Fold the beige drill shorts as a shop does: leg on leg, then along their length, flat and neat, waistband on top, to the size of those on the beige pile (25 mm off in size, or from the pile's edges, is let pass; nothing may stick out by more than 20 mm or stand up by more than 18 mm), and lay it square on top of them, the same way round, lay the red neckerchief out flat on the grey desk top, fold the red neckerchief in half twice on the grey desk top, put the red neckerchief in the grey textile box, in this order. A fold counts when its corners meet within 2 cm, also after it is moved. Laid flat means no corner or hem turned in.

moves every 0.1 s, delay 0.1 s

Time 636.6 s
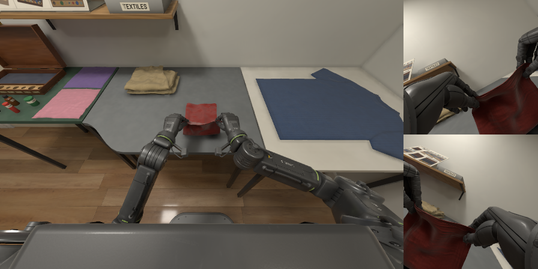C555 R520606342466570563501433575000t513534606i517544606m504543606r489539602l476540592e604602268 L486606341535570562500567425000t514466606i521457606m502461606r489461602l477460591e437628240 E500554

R500492532483500500500 L500491533483500501500e493484562
R500498532483500500500 L499497534484500500500
R500504533484500500500 L499504534484500500500
R500509533485500500500 L500509533485500500500e503483539
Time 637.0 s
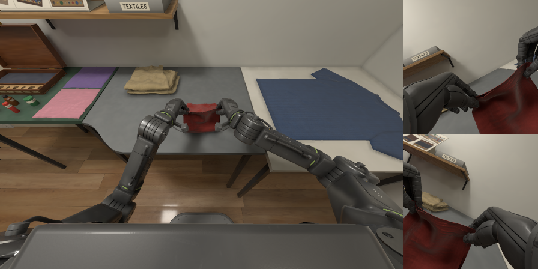C555 R520603353466582547501451587000t513534605i517544606m504543606r489539602l476540592e601595279 L486603353535582546500549413000t514466606i521457606m502461606r489461602l477460591e435623262 E500554

R500512532486500500500 L500512532486500500500e496480537
R500514530487500500500 L499514531487500500500e495480533
R500514529488500500500 L498515529488500500500
R500515527489500500500 L499516527490500500500
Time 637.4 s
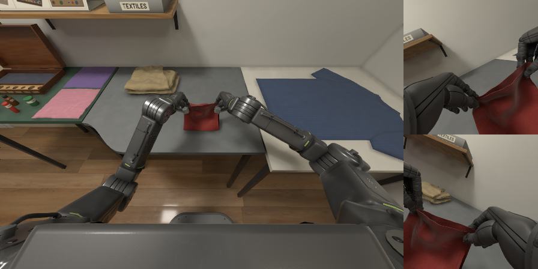C555 R520608364466589531501467595000t513534605i517545606m504543606r489539602l476540592e597591287 L486608364535589531500533406000t514465606i521457606m502461606r489461602l477460591e435617275 E500554

R500516525491500500500 L500516526491500500500e502484522
R500517523492500500500 L500517524492500500500e498482522
R500517522492500500500 L499517523492500500500e500483520
R500517521492500500500 L499517521492500500500e504485519
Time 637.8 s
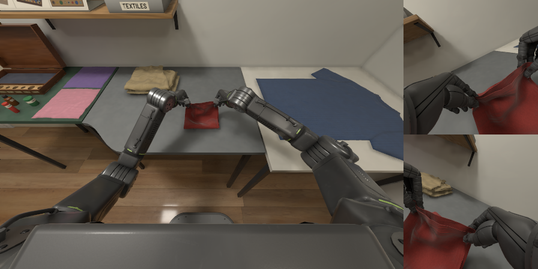C555 R520615374466592518500481598000t513534605i517545606m504543606r489539602l476540592e590589293 L486615374534592518499520402000t514465606i521457606m502461606r489461602l477460591e435610285 E500554

R500516519491500500500 L500516520491500500500e504483519
R500516518491500500500 L500516518491499500500e502481520
R500514516492501500500 L500514516492499500500e504482518
R500510510495501500500 L499509510495500500500
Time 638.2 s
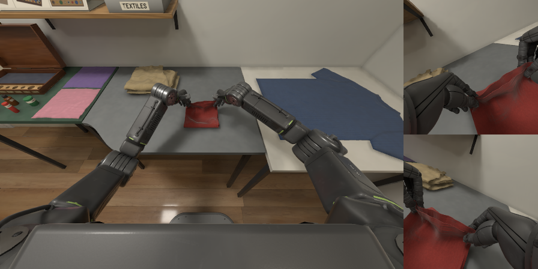C555 R520621381465593507500492600000t513534605i517545606m504543606r489539602l476540592e584587297 L486621381534594508499508400000t514465606i521457606m502461606r489461602l477460591e436604292 E500554

hold
R500500500 L500500500
hold
hold
